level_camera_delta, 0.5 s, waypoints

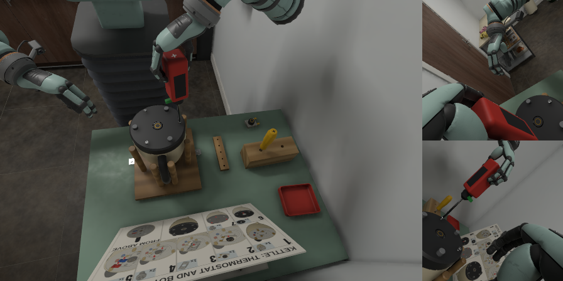R -260 386 288, 39 91 -17, 83 -43 -36, 40, tips 12 13 104, 18 66 106, 4 66 105. L -52 297 333, 0 100 -1, 85 1 52, 36, tips 11 -14 104, 17 -62 105, 3 -63 105. Base. Camera 693, 7 87 50, 100 -8 0

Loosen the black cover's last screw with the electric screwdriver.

R500500500t500500500i501500500m500499500 L500501500500500500485t504466489i499521494m500513496 B500500500
